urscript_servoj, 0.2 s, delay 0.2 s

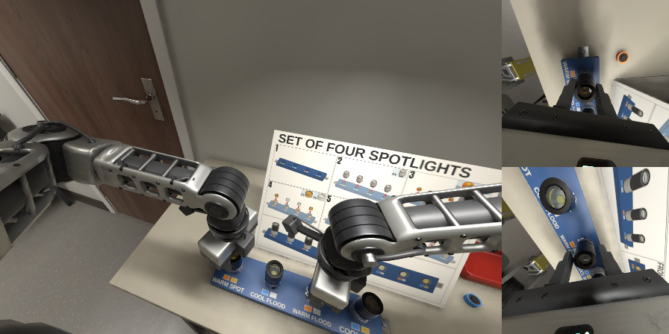R joints 89 27 -112 127 -104 73 -156, 286 -69 73, 0 0 -100, 98 -21 0, 48. L joints 72 40 -94 129 70 -86 159, 296 110 73, 0 0 -100, 93 -36 0, 35. Torso joints 428. Base. Camera 120 23 508, 71 20 -67, 27 -96 0
servoj([1.5593, 0.4756, -1.9497, 2.2134, -1.8186, 1.2701, -2.7275]) # right
rq_move(144) # right
servoj([1.2596, 0.6975, -1.6469, 2.2509, 1.2134, -1.5071, 2.7757]) # left
rq_move(173) # left
set_torso([0.428])
set_base([0.000, 0.000, 0.0000])

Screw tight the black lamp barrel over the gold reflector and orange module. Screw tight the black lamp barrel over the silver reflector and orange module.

servoj([1.5409, 0.4816, -1.9320, 2.2143, -1.8257, 1.2880, -2.5314]) # right
rq_move(195) # right
servoj([1.3033, 0.6935, -1.6920, 2.2501, 1.2288, -1.4752, 2.1897]) # left
rq_move(194) # left
set_base([0.000, 0.000, -0.0001])
